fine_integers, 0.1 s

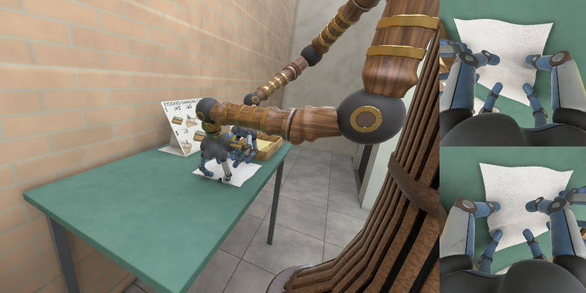R 532 -120 36, -1 45 -89, 70 65 31, 80, tips 0 -49 179, 50 0 179, 0 50 179, -51 2 179. L 530 35 36, 1 -45 -89, -73 61 -32, 81, tips 0 50 179, 50 0 179, 0 -50 179, -52 -2 179. Base. Camera 181 715 378, 45 -84 -31, -87 -49 4
53232,-12036,3580,-10825,-26815,-6251,8020,0,-4937,17917,5004,36,17895,1,5043,17911,-5147,211,17902,53050,3550,3624,11469,-26602,6425,8081,0,5018,17895,5048,-10,17903,-11,-5022,17926,-5166,-206,17898,0,0,0

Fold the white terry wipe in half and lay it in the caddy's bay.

53369,-12454,3172,-10886,-26975,-5939,5754,0,-3637,17917,3804,36,17895,1,3743,17911,-3947,12,17902,53001,4105,3129,11561,-26863,5995,5917,0,3819,17895,3848,-10,17903,-11,-3722,17926,-3966,-6,17898,13,10,0
